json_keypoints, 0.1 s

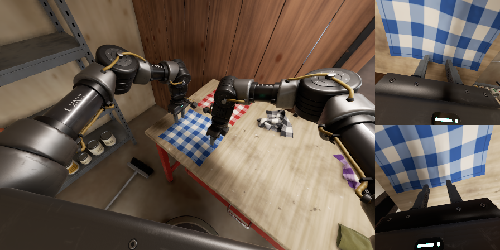R 532 -45 867, 0 0 -100, 88 -48 0, 42. L 636 155 865, 0 0 -100, -87 49 0, 41. Base. Camera 126 15 1446, 63 12 -77, 18 -98 0
{"right": {"points": [531.6, -45.1, 987.4, 504.4, -30.2, 867.4, 558.8, -60.3, 867.4]}, "left": {"points": [636.3, 155.1, 984.6, 609.3, 170.1, 864.6, 662.5, 140.1, 864.5]}, "base": [0.0, 0.0, 0.000]}

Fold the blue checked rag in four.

{"right": {"points": [532.9, -35.2, 972.6, 507.0, -20.8, 852.6, 558.5, -50.0, 852.6]}, "left": {"points": [636.5, 154.9, 972.9, 609.5, 170.0, 853.0, 662.8, 140.0, 852.8]}, "base": [0.0, 0.0, 0.001]}
